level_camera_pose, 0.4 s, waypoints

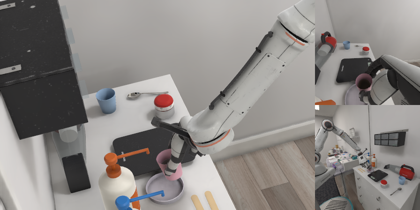R -74 997 968, -44 90 5, 23 6 97, 50, tips 21 29 177, 34 102 178, 9 99 177, -14 60 80, -31 60 73. Camera 1085, -7 64 77, 99 11 0
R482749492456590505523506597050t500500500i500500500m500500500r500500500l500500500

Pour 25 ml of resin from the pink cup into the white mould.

R486750483471595492520514597036t501511499i499491498m500497499l501500500
